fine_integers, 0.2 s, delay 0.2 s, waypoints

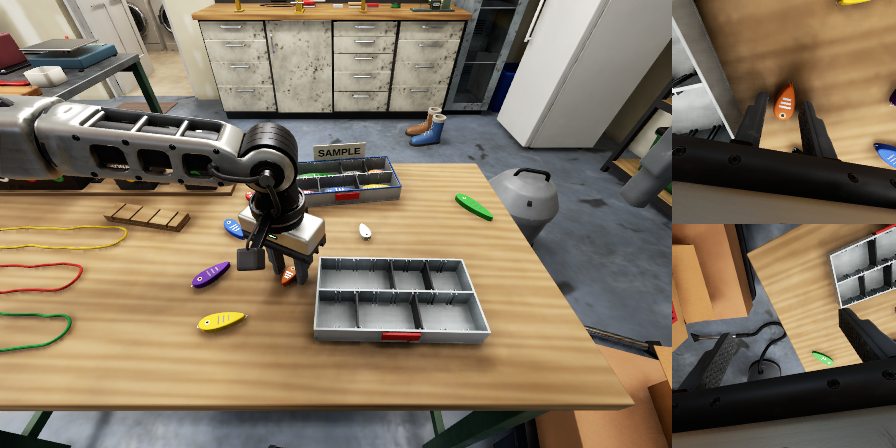R 321 -279 1088, 0 0 -100, 8 100 0, 110. L 379 111 854, 0 0 -100, 34 94 0, 34. Base. Head 6 45. Camera 121 9 1225, 71 8 -70, 11 -99 0
32134,-27909,108794,1205,31352,28,11000,37870,11109,85427,-5479,-30890,-50,3410,0,0,0,1071,7791

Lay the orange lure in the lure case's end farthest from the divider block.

32225,-27909,108884,1205,31352,28,11000,37860,11078,85417,-5482,-30896,-39,1387,0,-5,0,1052,7782
